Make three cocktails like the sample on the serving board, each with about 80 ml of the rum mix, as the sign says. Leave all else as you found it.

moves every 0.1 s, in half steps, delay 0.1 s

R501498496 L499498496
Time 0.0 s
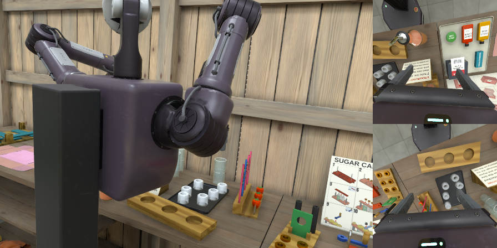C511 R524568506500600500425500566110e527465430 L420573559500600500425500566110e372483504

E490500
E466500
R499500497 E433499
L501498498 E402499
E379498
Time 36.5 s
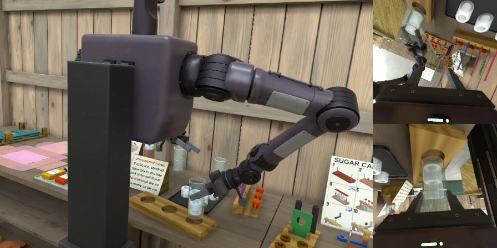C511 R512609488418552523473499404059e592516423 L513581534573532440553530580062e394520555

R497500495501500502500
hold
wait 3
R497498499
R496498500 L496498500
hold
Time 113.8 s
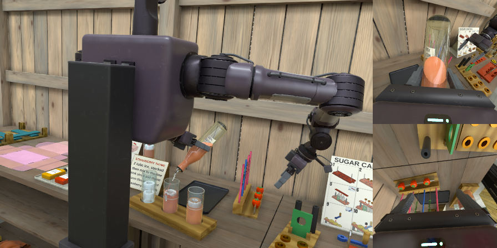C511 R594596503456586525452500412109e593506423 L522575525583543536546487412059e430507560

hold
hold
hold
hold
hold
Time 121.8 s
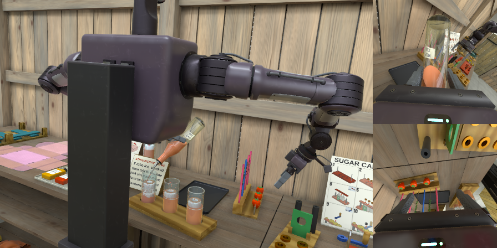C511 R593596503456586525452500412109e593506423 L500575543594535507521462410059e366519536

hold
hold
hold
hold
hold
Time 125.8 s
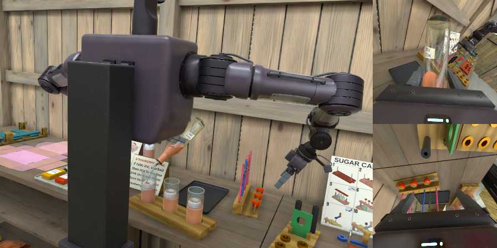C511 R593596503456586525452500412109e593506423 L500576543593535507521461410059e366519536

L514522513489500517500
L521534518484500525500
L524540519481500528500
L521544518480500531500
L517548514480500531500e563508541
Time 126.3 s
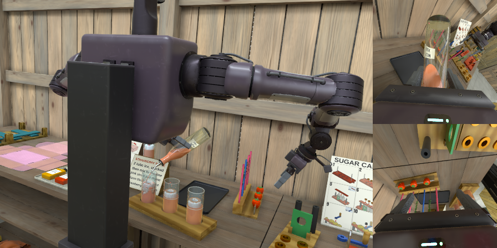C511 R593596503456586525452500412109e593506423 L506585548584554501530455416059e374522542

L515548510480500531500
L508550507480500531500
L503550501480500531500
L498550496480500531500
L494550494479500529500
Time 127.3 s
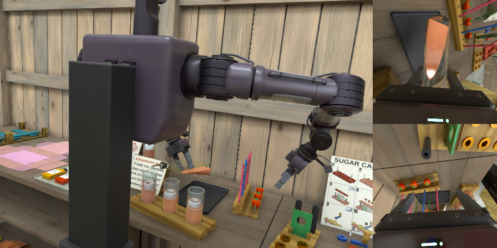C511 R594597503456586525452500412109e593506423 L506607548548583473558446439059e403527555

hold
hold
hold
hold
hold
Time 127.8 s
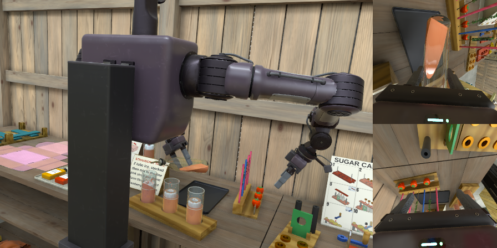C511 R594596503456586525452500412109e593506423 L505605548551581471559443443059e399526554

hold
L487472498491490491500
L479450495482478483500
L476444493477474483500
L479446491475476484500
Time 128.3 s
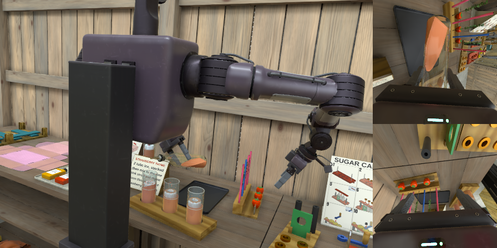C511 R594596503456586525452500412109e593506423 L503598547560574470560434455059e392526552

L484448491477476483500
L487452489478476485500
L488454486476476486500
L489458483476476486500
L490462482477474487500
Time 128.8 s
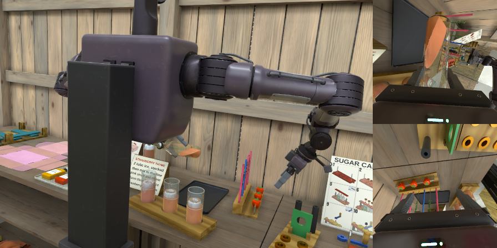C511 R593596503456586525452500412109e593506423 L499585544576558471556419487059e377523544

L490466481475474488500
L487472480475474488500
L484478484477474487500
L479486486475474488500
L475490487475474488500
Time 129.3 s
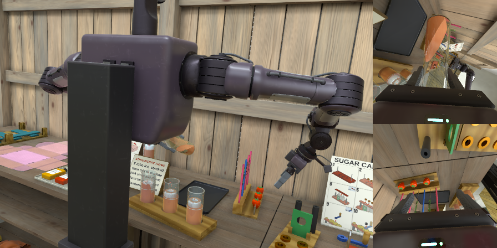C511 R593596503456586525452500412109e593506423 L496577540588543481546414520059e366520536

L472494486476474490500
L470500487477474492500
L467504489475476491500
L463506490475476491500
L461510491476474493500
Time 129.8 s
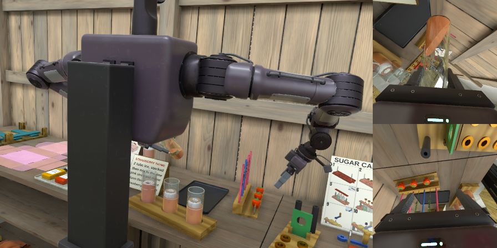C511 R593596503456586525452500412109e593506423 L488577537595532494530419550059e359515529

L460512490476474493500
L459514491476474493500
L458516493476474493500
L456518494474474494500
L453520493474474494500
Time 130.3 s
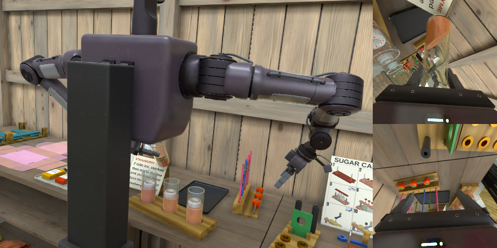C511 R593596503456586525452500412109e593506423 L477582535596527512510433574059e355510525

L451522493474474494500
L449524494474474494500
L445524496475476495500
L445524496475476495500
L443524495475474495500
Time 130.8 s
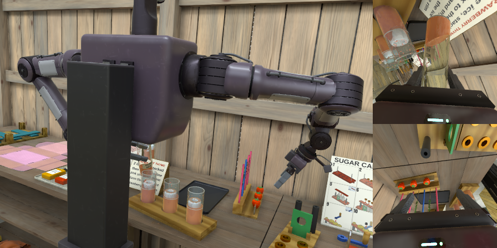C511 R593596503456586525452500412109e593506424 L462588534592528528487455588059e354509523

L441526496474474494500
L436528496474474494500
L433528498475476495500
L428530498473476496500
L427530499473476496500
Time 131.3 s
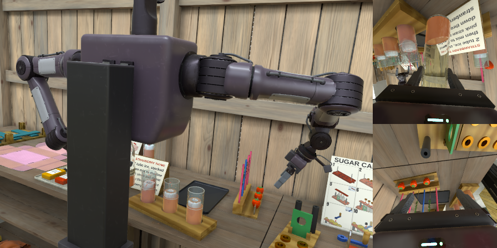C511 R593596503456586525452500412109e593506424 L445596533585532542463479591059e353509522

L426530497476476497500
L428528498478478496500
L444522498485484497500
L466514500490490499500
L486506499495494498500
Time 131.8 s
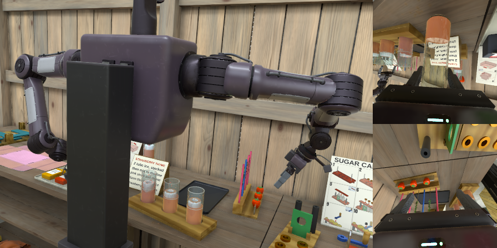C511 R593596503456586525452500412109e593506424 L427604533577539550446499584059e353509521

L495500498
hold
hold
hold
hold
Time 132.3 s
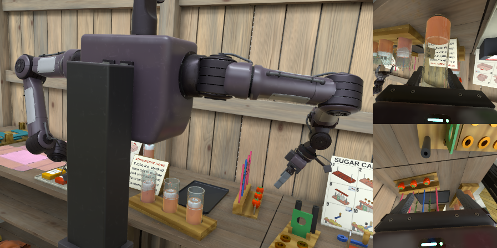C511 R593596503456586525452500412109e593506424 L426604533576540551445500583059e353509521

hold
hold
hold
hold
hold
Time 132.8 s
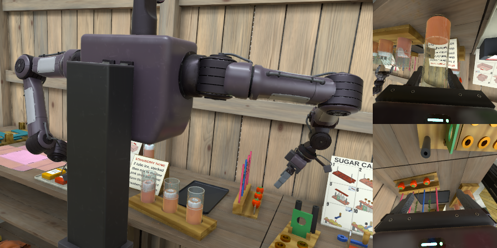C511 R593596503456586525452500412109e593506424 L426604533576540551445500583059e353509521

hold
hold
hold
hold
hold
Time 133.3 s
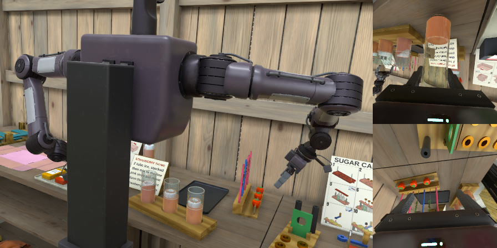C511 R593596503456586525452500412109e593506424 L426604533576540551445500583059e353509521

hold
hold
hold
hold
hold
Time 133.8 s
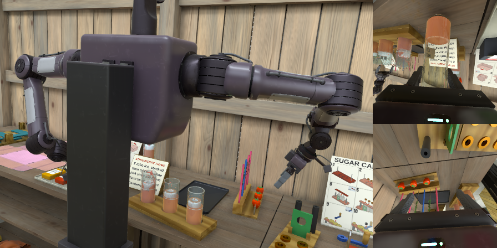C511 R593596503456586525452500412109e593506424 L426604533576540551445500583059e353509521

hold
hold
hold
hold
hold
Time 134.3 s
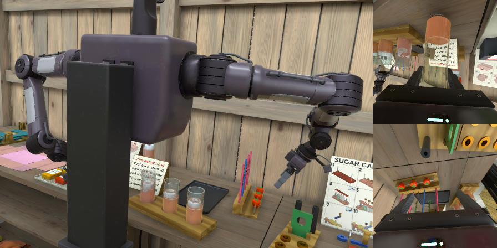C511 R593596503456586525452500412109e593506424 L426604533576540551445500583059e353509521

hold
hold
hold
hold
hold
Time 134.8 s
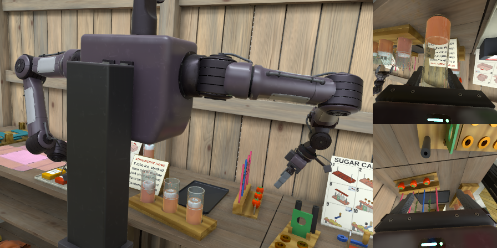C511 R593596503456586525452500412109e593506424 L426604533576540551445500583059e353509521

hold
hold
hold
hold
hold
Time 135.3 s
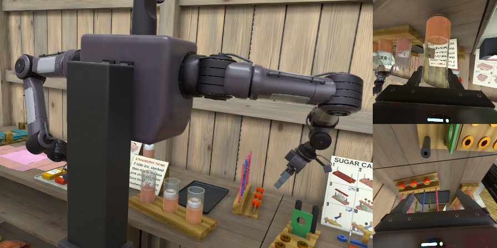C511 R593596503456586525452500412109e593506424 L426604533576540551445500583059e353509521

hold
hold
hold
hold
hold
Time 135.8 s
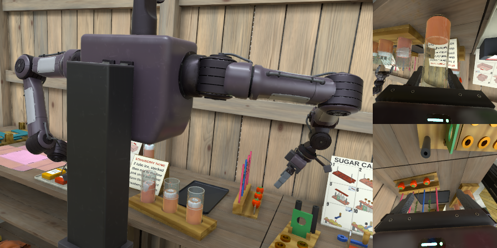C511 R593596503456586525452500412109e593506424 L426604533576540551445500583059e353509521

hold
hold
hold
hold
hold
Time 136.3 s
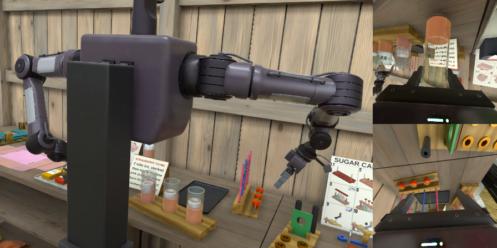C511 R593596503456586525452500412109e593506424 L426604533576540551445500583059e353509521

hold
hold
hold
hold
hold
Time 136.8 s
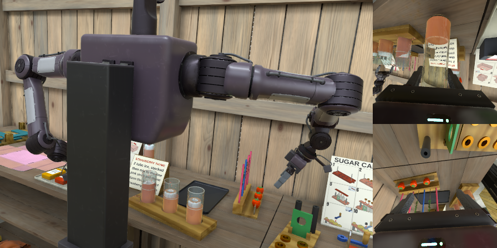C511 R593596503456586525452500412109e593506424 L426604533576540551445500583059e353509521

hold
hold
hold
hold
hold
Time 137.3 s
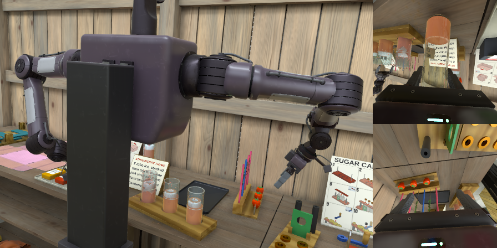C511 R593596503456586525452500412109e593506424 L426604533576540551445500583059e353509521

hold
hold
hold
hold
hold
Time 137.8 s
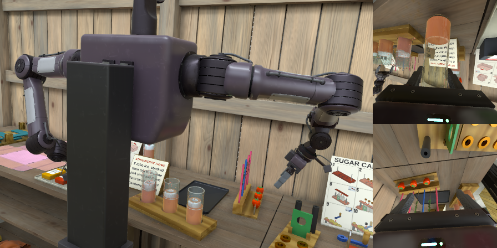C511 R593596503456586525452500412109e593506424 L426604533576540551445500583059e353509521

hold
hold
hold
hold
hold
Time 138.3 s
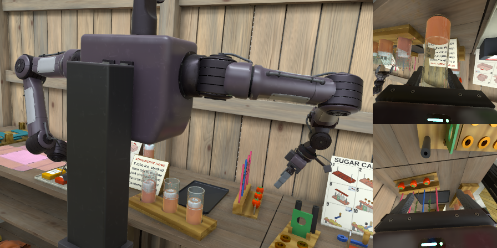C511 R593596503456586525452500412109e593506424 L426604533576540551445500583059e353509521

hold
hold
hold
hold
hold
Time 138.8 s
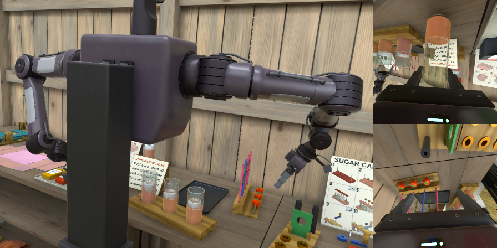C511 R593596503456586525452500412109e593506424 L426604533576540551445500583059e353509521

hold
hold
hold
hold
hold
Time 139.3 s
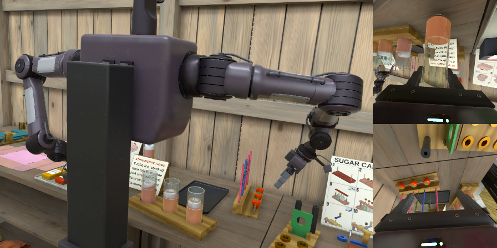C511 R593596503456586525452500412109e593506424 L426604533576540551445500583059e353509521

hold
hold
hold
hold
hold
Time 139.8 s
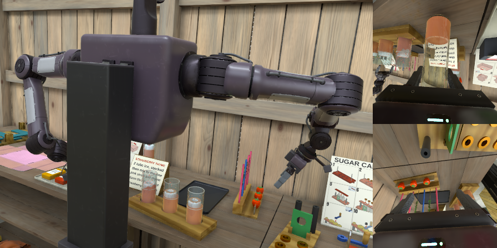C511 R593596503456586525452500412109e593506424 L426604533576540551445500583059e353509521

hold
hold
hold
hold
hold
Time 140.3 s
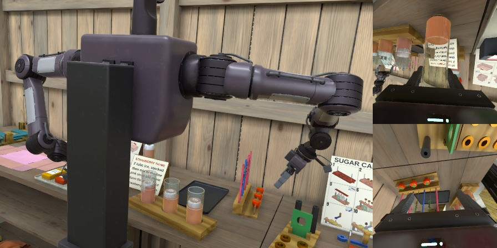C511 R593596503456586525452500412109e593506424 L426604533576540551445500583059e353509521

L500498500501496502500
L500498500501492502500
L499498498500486500500
L497496499500480500500
L500496500500484500500
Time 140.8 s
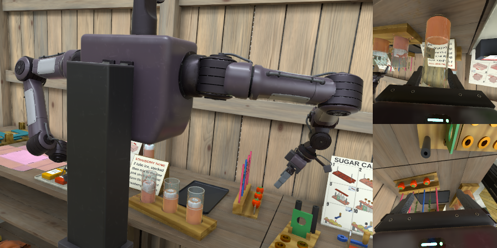C511 R593596503456586525452500412109e593506424 L426604534572541557438500578059e353511520

L500498500500490500500
L497500499500494500500
hold
L499498498
hold
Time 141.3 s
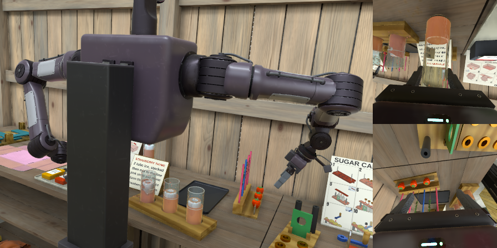C511 R593596503456586525452500412109e593506424 L426604534567541562432500573059e353514520

hold
hold
hold
hold
hold
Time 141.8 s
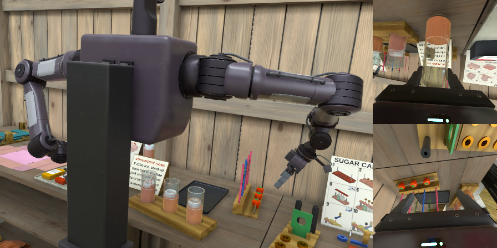C511 R593596503456586525452500412109e593506424 L426604534567541562432500574059e353514520

hold
hold
hold
hold
hold
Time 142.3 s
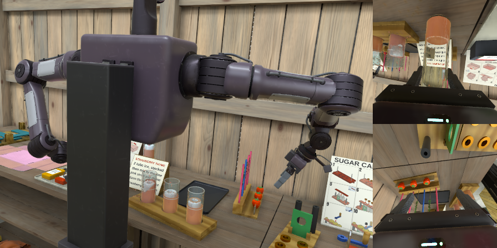C511 R593596503456586525452500412109e593506424 L426604534567541562432500574059e353514520

L499506498
L499514498
L499518498
L499516498
L499514498e508518507
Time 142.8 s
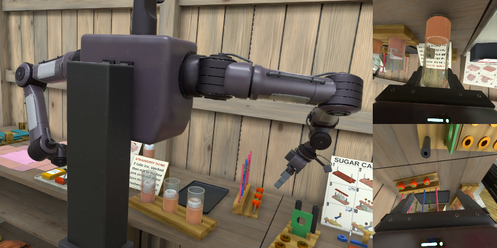C511 R593596503456586525452500412109e593506424 L427608534567541562432500574059e354517519

L499510498e505510504
L500506500e504508503
Le499500498
hold
hold
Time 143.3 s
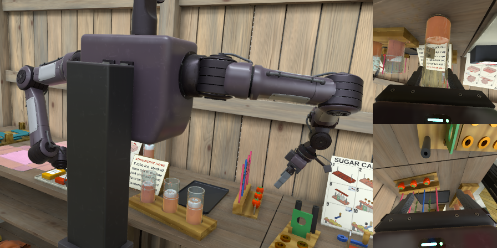C511 R593596503456586525452501412109e593506424 L427610534567541562432500574059e354519520

hold
L497500499499500498540
L497500499499500498540
L499500498500500500540
L499500498500500500540
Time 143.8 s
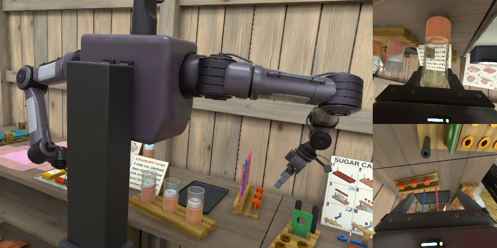C511 R593596503456586525452500412109e593506424 L426610534567541562432500574059e354519520

L499500498500500500540
L499500498500500500540
L499500498500500500528
hold
hold
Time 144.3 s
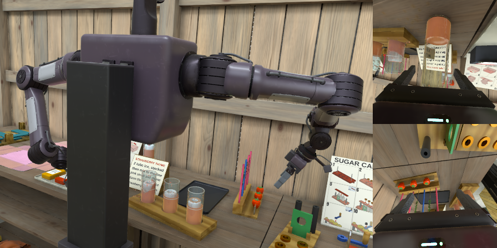C511 R593596503456586525452500412109e593506424 L427610534567541562432500574100e354519520

hold
hold
hold
hold
hold
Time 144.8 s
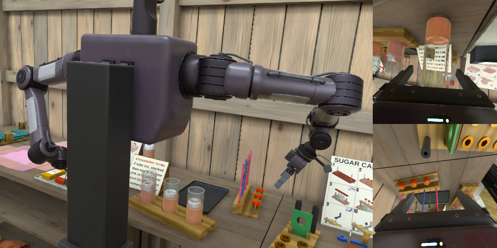C511 R593596503456586525452500412109e593506424 L427610534567541562432500574110e354519520

hold
hold
hold
hold
hold
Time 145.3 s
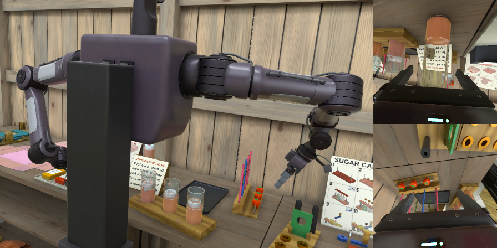C511 R593596503456586525452500412109e593506424 L427610534567541562432500574110e354519520

hold
hold
hold
hold
R485494506501500502460 L487492489
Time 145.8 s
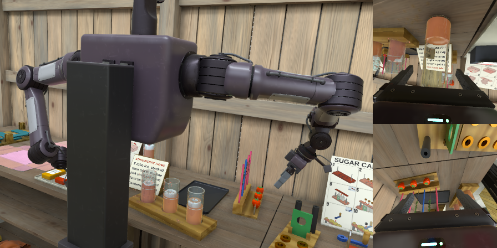C511 R593596503456586525452500412109e593506424 L427610534567541562432500574110e354519520

R467490515503498505460 L476484477
R443484529506498511460 L457472459
R422480540509496516500 L446462450500502496500
R413476545510496518460 L461448462498510488500
R416476543507496517460 L487436484497518477500
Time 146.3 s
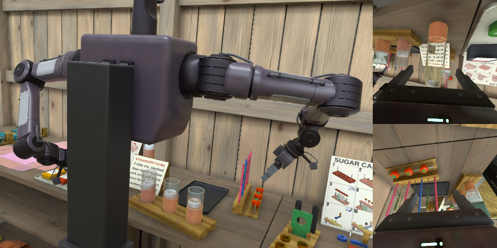C511 R579593511447581528454500411084e593507425 L417603525569540560434502575110e353515519

R438482533505498513460 L505432502495524471500
R463490520505498509460 L516434509495524471500
R481496508503498505472 L519434510494524472500
L517434511494524472500
L518436513494524472500
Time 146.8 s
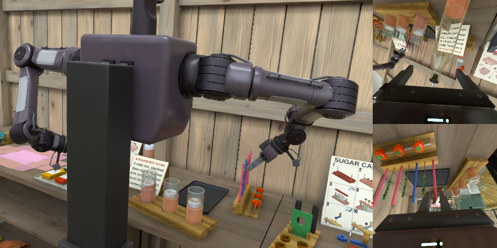C511 R567590518440574529456499410021e593509428 L420584527588522541454521586110e353500521

R500498496 L518436516494524472500
L518438520494524472500
R499498498 L520440524494526472500
L522442529494526472500
L527444533492524473500
